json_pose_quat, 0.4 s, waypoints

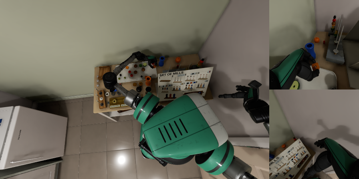R 327 -108 439, 16 52 -84, 87 -47 -13, 96, tips 15 -12 123, 21 106 124, 4 106 125, -13 107 122, -28 104 102. L 444 405 78, -9 -48 -87, -98 20 -1, 13, tips 15 -27 124, 15 -67 125, 6 -44 68, -10 -41 61, -22 -40 55. Base. Camera -104 110 1070, 24 28 -93, 59 -80 -9
{"right": {"position": [0.327, -0.108, 0.439], "rotation": [0.195, -0.833, -0.474, -0.209], "gripper": 0.096, "thumb": [0.015, -0.012, 0.123], "index": [0.021, 0.106, 0.124], "middle": [0.004, 0.106, 0.125], "ring": [-0.013, 0.107, 0.122], "little": [-0.028, 0.104, 0.102]}, "left": {"position": [0.444, 0.405, 0.078], "rotation": [0.193, 0.610, -0.751, 0.161], "gripper": 0.013, "thumb": [0.015, -0.027, 0.124], "index": [0.015, -0.067, 0.125], "middle": [0.006, -0.044, 0.068], "ring": [-0.010, -0.041, 0.061], "little": [-0.022, -0.040, 0.055]}, "base": [0.000, 0.000, 0.000]}

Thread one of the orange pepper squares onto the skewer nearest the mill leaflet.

{"right": {"position": [0.328, -0.108, 0.439]}, "left": {"position": [0.488, 0.336, 0.136], "rotation": [0.215, 0.500, -0.825, 0.155], "gripper": 0.009, "thumb": [0.015, -0.029, 0.124], "index": [0.016, -0.065, 0.124], "ring": [-0.010, -0.041, 0.060], "little": [-0.021, -0.040, 0.055]}}
